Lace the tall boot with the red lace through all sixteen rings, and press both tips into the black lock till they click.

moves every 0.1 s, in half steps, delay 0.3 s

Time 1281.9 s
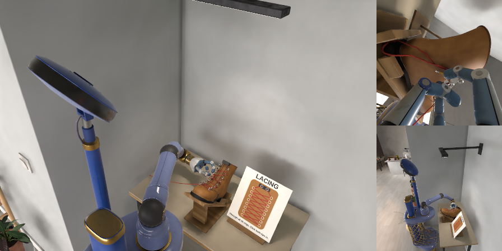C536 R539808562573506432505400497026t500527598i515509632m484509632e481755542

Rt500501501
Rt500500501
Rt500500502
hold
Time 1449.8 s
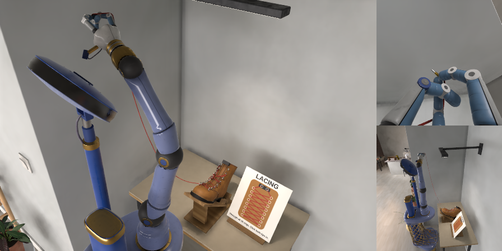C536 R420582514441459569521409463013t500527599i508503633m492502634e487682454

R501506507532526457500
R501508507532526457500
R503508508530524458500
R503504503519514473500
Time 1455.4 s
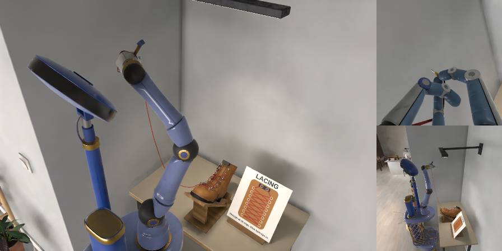C536 R439630548470515594542591499013t500527599i508503633m492502634e500687469

hold
hold
hold
hold
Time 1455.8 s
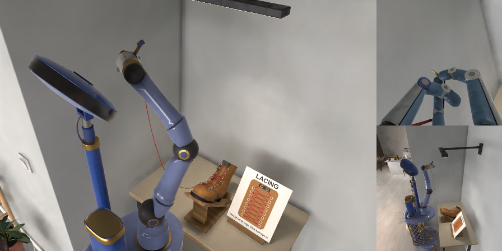C536 R439630548470515594542591499013t500527599i508503633m492502634e500687469

hold
hold
hold
hold
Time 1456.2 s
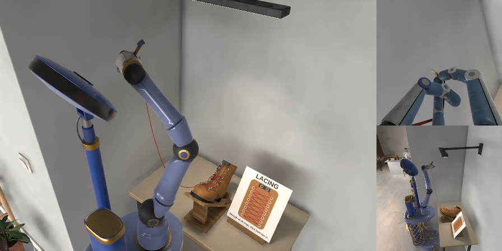C536 R439630548470515594542591499013t500527599i508503633m492502634e500687469

hold
hold
hold
hold
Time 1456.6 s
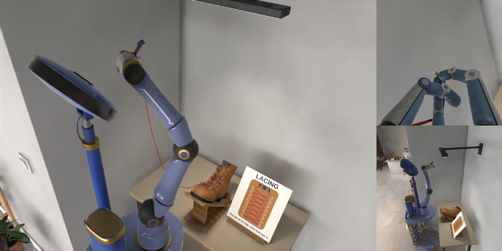C536 R439630548470515594542591499013t500527599i508503633m492502634e500687469

hold
hold
hold
hold
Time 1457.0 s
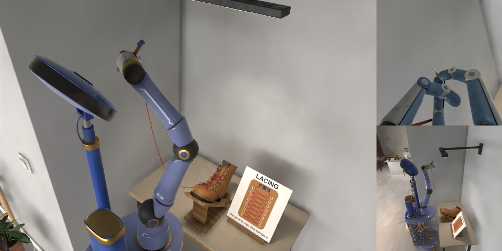C536 R439630548470515594542591499013t500527599i508503633m492502634e500687469

hold
hold
hold
hold
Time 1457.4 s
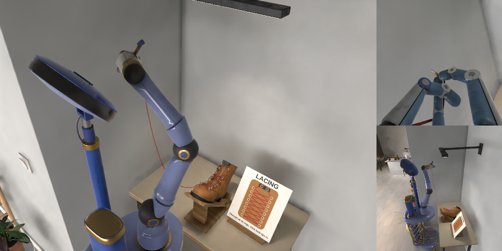C536 R439630548470515594542591499013t500527599i508503633m492502634e500687469

hold
R500498500495502515500
R500500500490504533500
R500500500483508554500
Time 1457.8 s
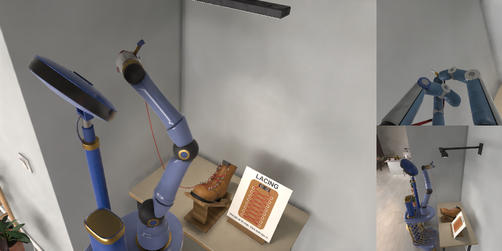C536 R439630548470515594542591499013t500527599i508503633m492502634e500687469

R500500500477510571500e499500493
R500500500474512583500
R500500500471514588500e500498491
R501500498471514590500
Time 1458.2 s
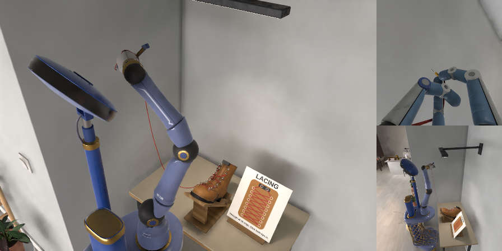C536 R438630548470514594498599484013t500527599i508503633m492502634e500687468

R500500500471514590500
R502500501471514590500e497498488
R500500500470514592500
R500500500470514592500
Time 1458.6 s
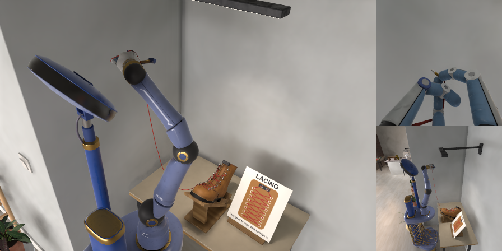C536 R439630548470514594443577470013t500527599i508503633m492502634e500686465

R500500500471514590500e497500488
R500500500471512590500
R501500503472514591500
R500500500471514590500e496498485
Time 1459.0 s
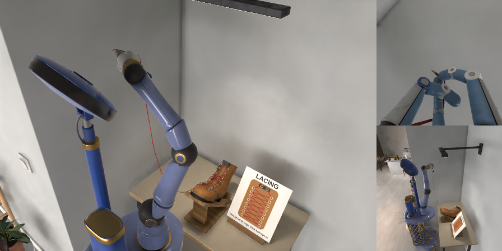C536 R438630548470514594407517468013t500527599i508503633m492502634e499686462

R499500497471512590500
R502498501471512590500
R502500501470514592500e493498486
R500500500470514592500
